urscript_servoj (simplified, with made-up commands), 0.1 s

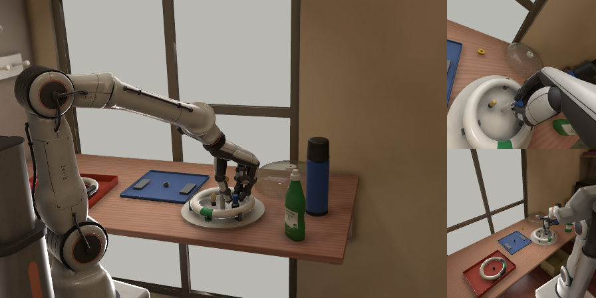R joints 25 -10 125 -13 34 -3, 516 -193 823, -2 0 -100, 89 -46 -2, 13, tips 22 48 176, 34 82 177, 9 83 177, -14 60 80, -31 60 72. Torso joints 278. Base. Camera -749 -806 1433, 85 43 -31, 44 -90 -3
servoj([0.4278, -0.1780, 2.1816, -0.2241, 0.5918, -0.0465])
rq_move(231)
set_thumb([0.022, 0.048, 0.176])
set_index([0.034, 0.082, 0.177])
set_middle([0.009, 0.083, 0.177])
set_ring([-0.014, 0.060, 0.080])
set_little([-0.031, 0.060, 0.072])
set_torso([0.278])
set_base([0.000, 0.000, 0.0000])

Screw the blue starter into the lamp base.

servoj([0.4899, -0.1651, 2.1718, 0.0570, 0.6031, -0.4759])
rq_move(234)
set_thumb([0.022, 0.049, 0.176])
set_index([0.034, 0.081, 0.177])
set_middle([0.009, 0.082, 0.177])
set_ring([-0.014, 0.060, 0.079])
set_little([-0.030, 0.059, 0.072])
set_base([0.000, 0.000, 0.0001])
